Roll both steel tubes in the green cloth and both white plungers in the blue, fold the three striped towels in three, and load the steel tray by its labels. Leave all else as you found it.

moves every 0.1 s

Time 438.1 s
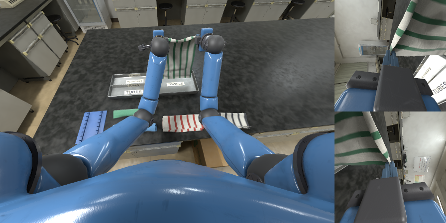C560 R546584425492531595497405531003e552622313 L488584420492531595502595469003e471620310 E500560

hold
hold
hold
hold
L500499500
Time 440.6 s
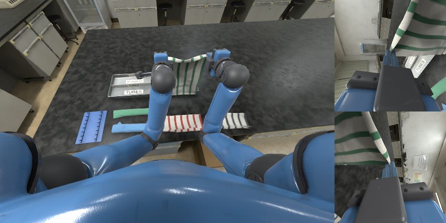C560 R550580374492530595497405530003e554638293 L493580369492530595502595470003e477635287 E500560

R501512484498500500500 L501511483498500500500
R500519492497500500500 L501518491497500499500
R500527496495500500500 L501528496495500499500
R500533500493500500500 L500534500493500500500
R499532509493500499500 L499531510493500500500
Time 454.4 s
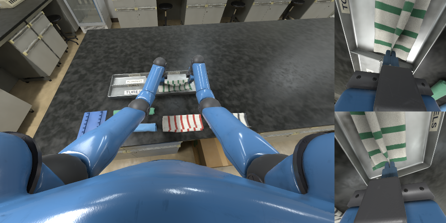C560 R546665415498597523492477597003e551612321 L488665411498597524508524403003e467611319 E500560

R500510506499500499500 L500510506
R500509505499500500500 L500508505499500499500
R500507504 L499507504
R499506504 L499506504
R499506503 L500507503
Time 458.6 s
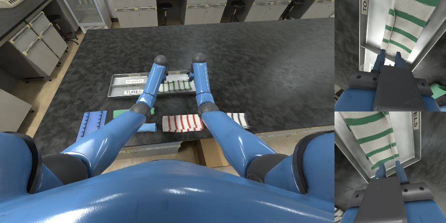C560 R545656415498594535507465594031e550618316 L490656410497594535522534409031e468616315 E500560

R504494471499514505505 L503494471500486495505
R505495469499515506500 L503494469500485494500
R505496467499516506503 L502495467500484494507
R505496466499517506500 L502497466500483494500
R505497466499518507500 L503497465500482494509
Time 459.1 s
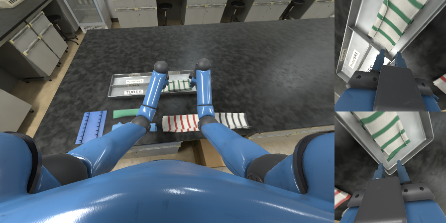C560 R547653398497594534537469588037e552630304 L491653393498594535551531419038e467628303 E500560

R506498466499518507500 L503498465500482494500
R506498466499517506503 L503498466500483494500
R505499468499516506500 L503499468500484494500
R504500470499516506500 L502500470500484495500
R504501470499516506500 L502501470500484495500
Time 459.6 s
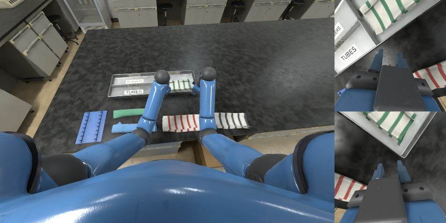C560 R550652380497594535566476571040e553639291 L493652375497594535577524441040e466637291 E500560

R505502469499516506503 L503502469500484494503
R505503468499517506500 L504504467500483494500
R505505467499518506500 L503505467501482494504
R505506467499518507500 L503505467501482493500
R505506467499518507500 L503506467500482493500
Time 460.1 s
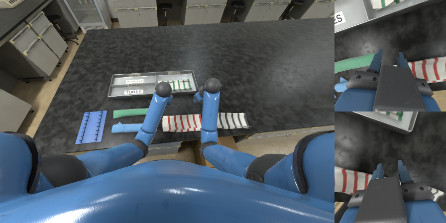C560 R553654362497594535588486545043e554646277 L494654357497594535594515469044e464644278 E500560

R504507468499517506500 L503508468500483494500
R504509469499516506503 L503509469500484494500
R505509471499515506500 L503508471500485494503
R504508473499513505500 L503508473500486495500
R503509476499511504500 L503509475500489496500
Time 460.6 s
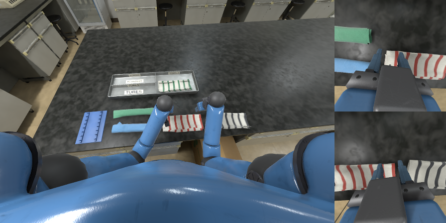C560 R555659346497594534598497518043e554650260 L496659341497594535600504499047e460648266 E500560

R503509479500509503500 L502509478500492497500
R503509483499506501500 L502510483499495498500
R502510485498503500500 L501510486499497498500
R501512488498501500500 L501511488497498499500
R501513489497500500500 L501512489496500500500
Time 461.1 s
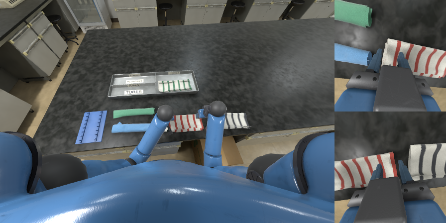C560 R556664336498594533600500508046e554651249 L497664331497595533600500509047e456650259 E500560

R501512491496500500500 L501512491496501500500
R500509493496500500500 L500510493496500500500
R500505496 L500506497
R500502499 L500502499
R500500500499500500500
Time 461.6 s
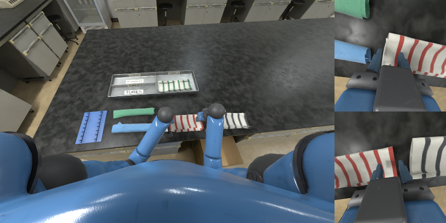C560 R556669333497596528600500508046e554651247 L497669328497596528600501508047e455650257 E500560

hold
hold
R500502500499499500500 L500502501499501499500
R500505500498499501500 L500505501498501497500
R499507501497499502500 L499507501497500497500
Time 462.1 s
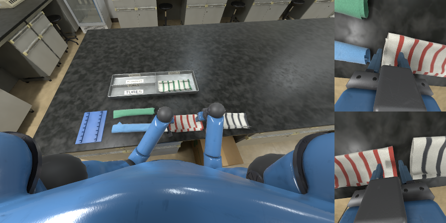C560 R556670333497597526600501509046e554651248 L497670329499596526600499508047e454650257 E500560

R499507501497499503500 L500507501497500497500
R499508500496500503500 L500507501497501497500
R499508500496500503500 L499508501497501497500
R499506500497499502500 L499507501497501497500
R499504500498499502500 L500505501498500498500
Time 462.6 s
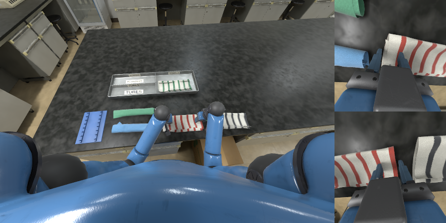C560 R556674334491598519599507510046e554651250 L497674329505598520600494507047e453650257 E500560

L500502500499500499500
R500501500 L500500500
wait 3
L500500500
R500501500
L500501500
R499502500500500500503
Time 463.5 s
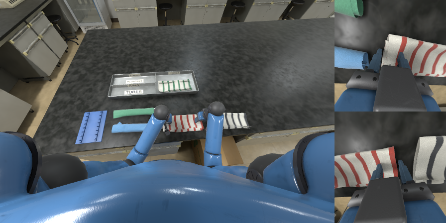C560 R556675334490598519599508510046e554651251 L497675329506598520600493507047e453650257 E500560

hold
hold
L500501500
R501502500500500500495 L500501500500500500497
R500501500 L501501500
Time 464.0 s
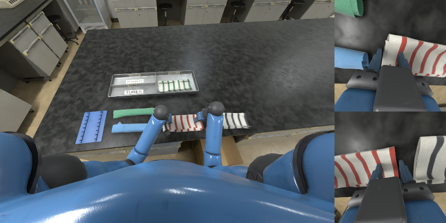C560 R556675334491598519599507510048e554651251 L497675329506598520600493507046e453650258 E500560

R499501500499500501490 L502501500500500499492
R498501500 L503501501
R497501500500500501495 L504501501500500499486
R497501500
R497501500500500502495 L503501500500501498495
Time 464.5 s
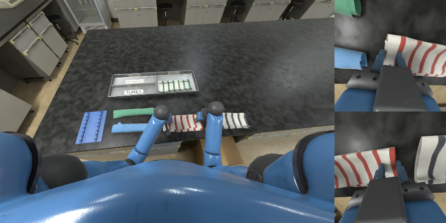C560 R555675334490598518599508510034e554651251 L498675330506598520599492507034e453650258 E500560

R496501500 L503501500
R496501500500500502494 L503501500500500499495
R497501500 L503501501500500499500
R498501500500499501495 L503501501500500498495
R497501500500499502500 L503501501
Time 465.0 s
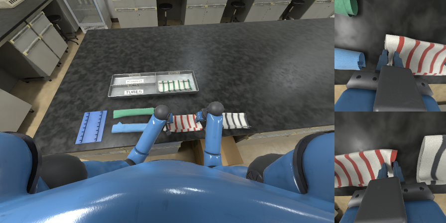C560 R553675334488598518599510510020e554651251 L499675330509598520599490506020e453650258 E500560

R497501500500500502495 L503501500500500499494
R497501500 L503501500500500498500
R498501500500500501495 L503500501500500498495
R498501500500500502500 L503501501
R498501500500500502497 L502501500501501499497
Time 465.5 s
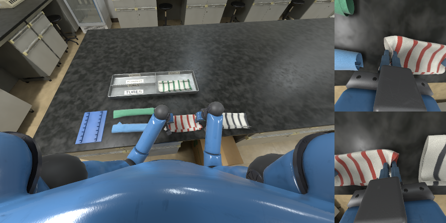C560 R552675333485597518599513510011e554651250 L501675330511597520599488506010e454650258 E500560

R498501500 L502500500
R497501500499500501495 L502501500500500499500
R497501500499499501495 L502501500499500498500
R498501500500499501500 L502501500
hold
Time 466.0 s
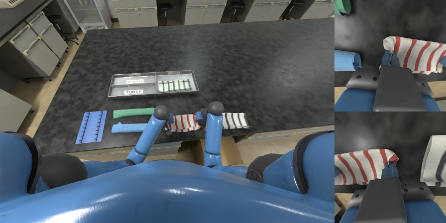C560 R551675333483597517598515511004e554651251 L502675330514597520599485505007e453650257 E500560

hold
R500502500500500500490
hold
R500501500
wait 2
R500500501 L501499501501500500500
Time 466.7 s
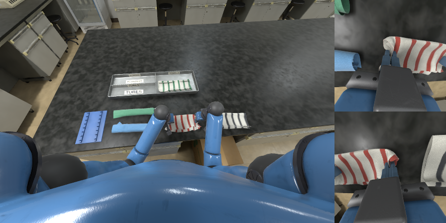C560 R551675333483597517598515511004e554651251 L502675330514597520599485505007e453650258 E500560

R500498501501501501500 L501498501
R500496501 L501496501501500500500
R500495501502500500500 L501494501502500500500
R499493502502500500500 L501492501502500500500
R499492502502500500500 L500491501502500500500
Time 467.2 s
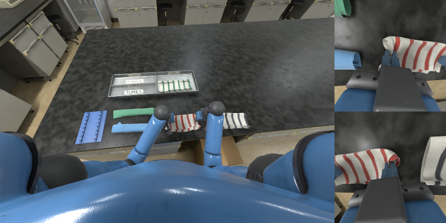C560 R550672334482596520598516511004e554651251 L502672330514596523599485505007e453650258 E500560

R499490503503500500500 L500490502503500500500
R499488505503500501500 L500488504503500500500
R498486506503500501500 L500485506504500500500
R498484508504500500500 L500484508504500500500
R497483508504500500500 L500483508504500500500
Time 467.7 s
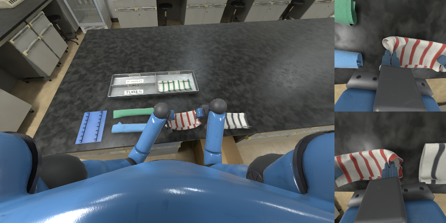C560 R549665337482595527598515512004e554651253 L502664333514595529599484503007e455650259 E500560

R497483508504500501500 L499483508504500501500
R498485507503500501500 L499486508503500501500
R498489505503500500500 L500489506503500500500
R499494503 L500494503
hold
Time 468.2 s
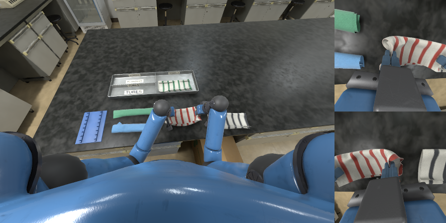C560 R549659340482593531598515513004e555650257 L502659336513593534599485503007e457649262 E500560

hold
hold
R500496507 L500496507501500500500
R500491514501500500500 L499491515
R499489520502500500500 L499488520502500500500
R499488524503500501500 L499488523502500501500
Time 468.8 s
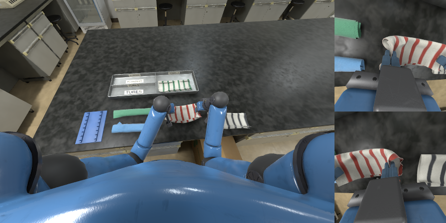C560 R548656345482593532598515513004e555650263 L502655342513593535599485502007e459648267 E500560

R499487527 L499488526502500501500
R500488528502500500500 L499488528502500500500
R499491529 L499491529502500500500
R499494529501500500500 L499494530
R499496530501500500500 L499496530
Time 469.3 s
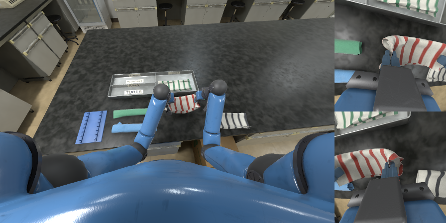C560 R548650361481592535598515514004e556646277 L502650357513592538599486502007e463644278 E500560

R499498530 L498498530
R499499532 L498499532
R498499534500500500500 L498499534
R498499535 L498500535
R498500536500500500500 L498500536499500500500
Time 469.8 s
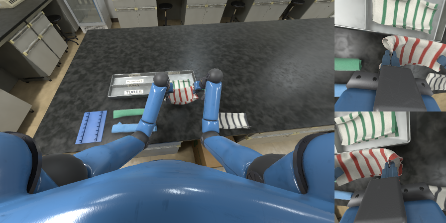C560 R547650379481592535598515514004e556639291 L501650375513592538599486502007e466638290 E500560

R498500536499500500500 L497499536
R498499534 L497499534499500499500
R498499532499500500500 L498499532
R498499530 L498499529499500500500
R498500527499500500500 L498501527
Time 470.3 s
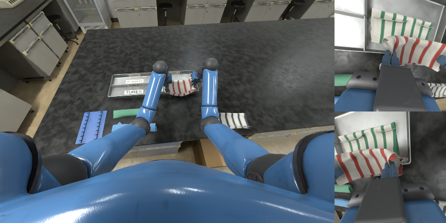C560 R546650398481593532598515513004e555629306 L499650394513593535599485502007e467628304 E500560

R499502525 L498502525499500500500
R499506524499500500500 L498506524499500500500
R499509524498501500500 L498509524498500500500
R499512522498501499500 L498512522
R499513519499500499500 L498512519499499499500
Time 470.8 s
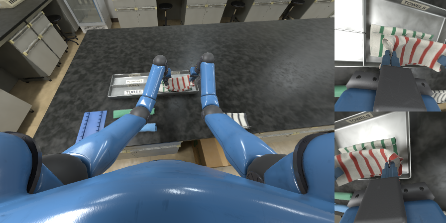C560 R546654411482594529598515512004e555618316 L498654407513594532599485503007e467618314 E500560

R499513514499500500500 L499513514498500499500
R499512509499500500500 L499512509499500500500
R499511505499500500500 L498511505499500501500
R498510503499500499500 L497511503
R497511502 L495511502499499501500
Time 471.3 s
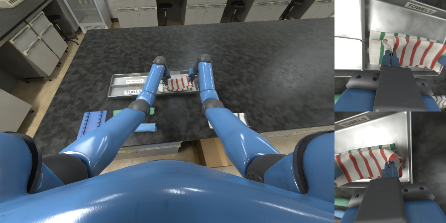C560 R545661416482595527598515512004e554612321 L497661412513595529599486503007e467612319 E500560

R496511502500500498500 L495511502
R497510501500501498500 L495509501500500502500
R497509500500501498500 L495509500500500502500
R497508500 L496509499500499502500
R497508500500500498500 L496508500500499502500
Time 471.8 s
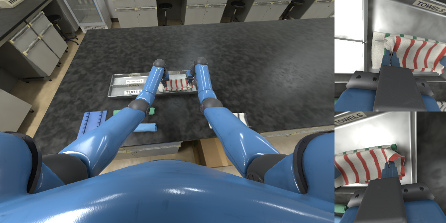C560 R543667417485595527599512511004e553612321 L495667413509595529599489505007e467611319 E500560

R498507500500501498500 L497507500
R497506500500501498500 L496506499500500501500
R497505499 L496505499500500502500
R498503499500500499500 L497503500
R500502499 L499501500
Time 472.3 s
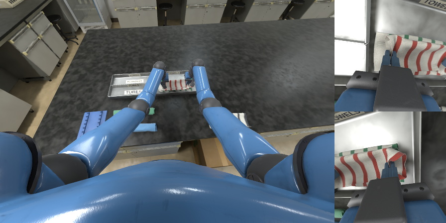C560 R542670417488596526599509510004e551612321 L493670413507596529599491505007e467611319 E500560

hold
hold
hold
R501500500500500499500 L500500500499499501500
R502500500500501498500 L500500500499499502500
R502500500501501498500 L500499500500499503500
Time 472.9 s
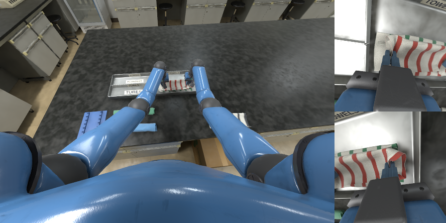C560 R542671417490596527599508510004e551612321 L493671413505596528600493506007e467610320 E500560

R502500500501501497500 L500499499500499503500
R503500500500501497500 L500499499500499503500
R503500500500501497510 L499500500500499503500
R502500500500501497505 L498500500
R502500500500500497510 L498499500500500502507
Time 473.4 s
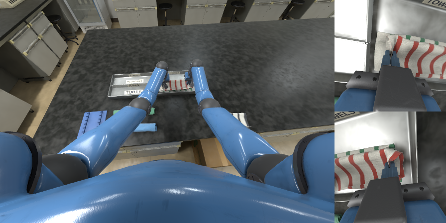C560 R544671417496596527600502508004e550612321 L493670413500596528600498508007e469609320 E500560

R502500500500500497500 L498499500499499503500
R503499500500501498511 L498499500499499503514
R503499501501501498500 L498499499500499503500
R503499501501501497500 L497500499500499503500
R502499500500501497500 L497500499500499503500
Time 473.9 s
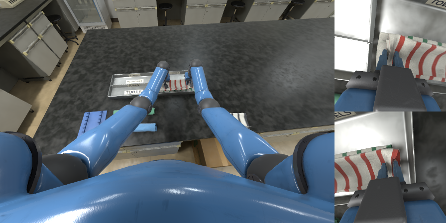C560 R545671417500596528600497507020e549612321 L491670413494596527600503509021e470608321 E500560

R503499500500501497500 L497499499500499503500
R504499500501501496500 L496499499500499503500
R505499500501501496503 L495499499500499504500
R505499500501501496500 L494499499500499505500
R505499500501501496500 L494499500501499504500
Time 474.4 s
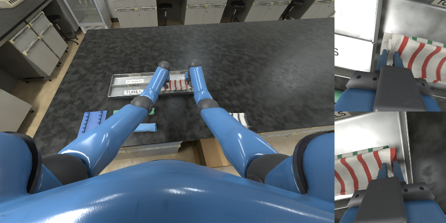C560 R547670417508595529599491505021e549612320 L489670412487595527599510511021e471607321 E500560

R504499500501501497500 L495499500501499503500
R503499499501501498500 L495499499501500502503
R502496499 L496495498
R502492498501500501500 L497492498501500499500
R502488498501499502500 L498489497501500498500
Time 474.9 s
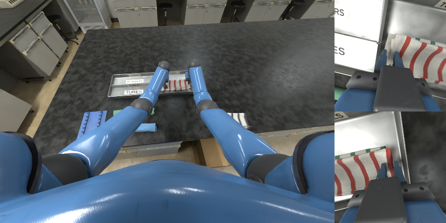C560 R549668417510595531599488504023e549614319 L487668412485594529599512512024e470610319 E500560

R503487496501499502503 L499487496501500498500
R505486495501499502500 L501486495501501498500
R507486493501499503504 L503485494502501498503
R513484489502499504500 L506485491502501497500
R520484485502499504500 L509484489503502496500
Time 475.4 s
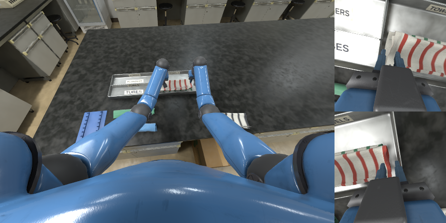C560 R553661413505594533600493505027e552619315 L488660409490594532599507511027e469616315 E500560

R524484482502499504500 L510483487503502496500
R526484482503498504503 L511484486503501496503
R523487483502498504500 L510487488503501497500
R518490487501499503500 L508490490502501498500
R510494493 L505494495
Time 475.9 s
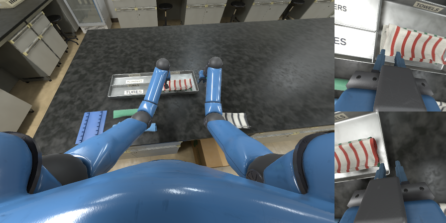C560 R565653405497593537600500508030e560626308 L493653402497593537600500508030e469623309 E500560

hold
R500500500500500500500
L499500500
B500500499
B500500489
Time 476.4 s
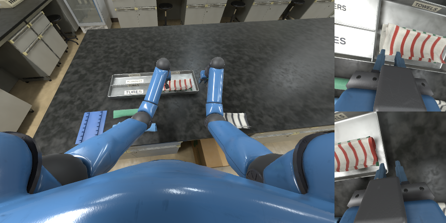C560 R566653404497593537600500508030e560627308 L493652402497593537600500508030e469623309 E500560

B500500473
B500500462
R501500500 B500500463
B500500476
hold
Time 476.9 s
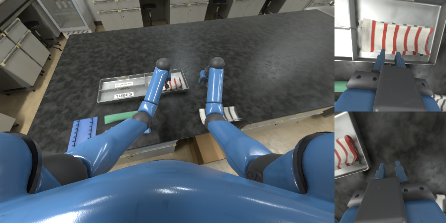C560 R565653404496593537600501508030e559627308 L493652402496593537600501508030e468623309 E500560

hold
hold
hold
hold
hold
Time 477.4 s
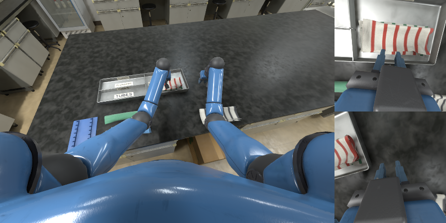C560 R566653404497593537600500508030e560627308 L493652402497593537600500508030e469623309 E500560

hold
hold
hold
R505499494500499500500 L507499492500499500500
R511498488500497500503 L515498484500497500503
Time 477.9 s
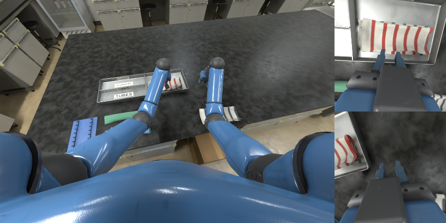C560 R567653403497593537600500509030e561627307 L495652401497593537600500509030e470623308 E500560

R515497484500496500500 L521497479500496500500
R518497481500496500504 L525497476500496500505
R520498479499496500500 L528498473499496500500
R522498478499497500500 L529499472499497500500
R524498477499497500500 L531499471499497500500
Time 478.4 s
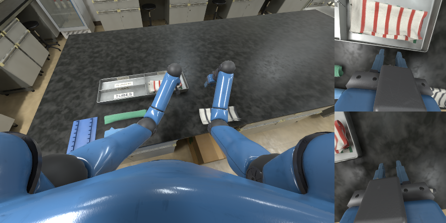C560 R576651393494593536599500515034e565632301 L508651387494593536599500516035e476627301 E500560

R525499476499497500504 L533499471499497500503
R526499475 L534499471
R527500475500499499500 L534499472500499500500
R528500475499499499500 L534500473
R530501475499501500503 L536502473499501499503
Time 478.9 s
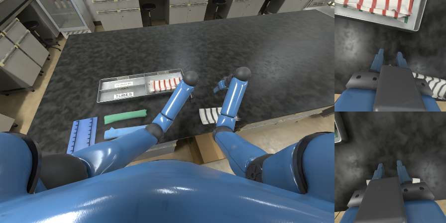C560 R591651379493593535598500519038e571636294 L526651372493593536598500519038e484628294 E500560

R535503474499502500500 L540504474498502499500
R540506472499503500500 L544505474499503500500
R541507471499504500500 L545506474499504500500
R539508472499504500500 L544508474499504499503
R534510473498504499500 L539509476499504499500
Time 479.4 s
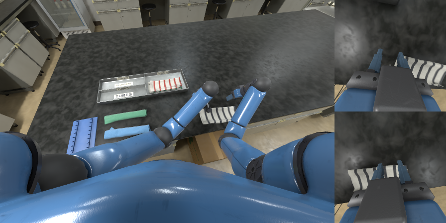C560 R612654364495594534599500513041e578639285 L550654358495594534599500513044e495625288 E500560

R529510475498503499503 L532510478499503500500
R520511479498502499500 L523511480498502500500
R512513482498501500504 L516513482498501499500
R507516484498501500500 L510516485497501499500
R504519485497501499505 L507519486497501499503
